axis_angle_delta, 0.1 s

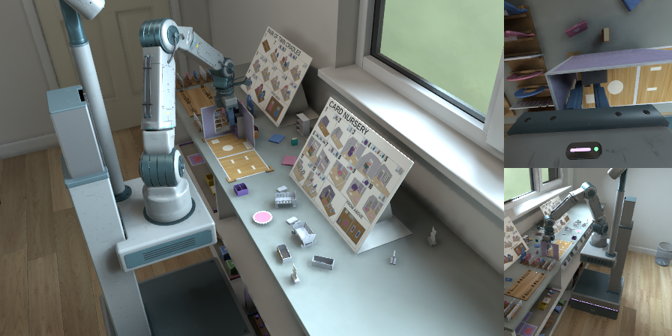R 397 331 795, 8 0 -100, -3 -100 0, 18. Base. Camera -110 -1229 1710, 29 77 -57, 92 -38 -5

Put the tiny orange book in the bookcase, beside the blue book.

position: -0.8 0.0 0.1; rotation: 0.53 -0.80 0.29 0.1
base: 0.0 0.0 0.0
